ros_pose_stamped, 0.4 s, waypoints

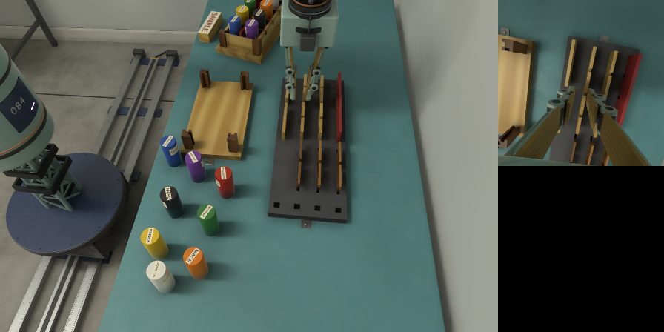R 960 58 73, -1 0 -100, 100 7 -1, 27. Camera 968 -684 775, -13 56 -82, 99 14 -5
pose: {position: {x: 0.9605, y: 0.0578, z: 0.0734}, orientation: {x: -0.683, y: -0.730, z: 0.004, w: 0.007}}
gripper: {position: 0.0267}

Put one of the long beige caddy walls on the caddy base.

pose: {position: {x: 0.9692, y: 0.0559, z: 0.0716}, orientation: {x: -0.699, y: -0.715, z: -0.001, w: 0.001}}
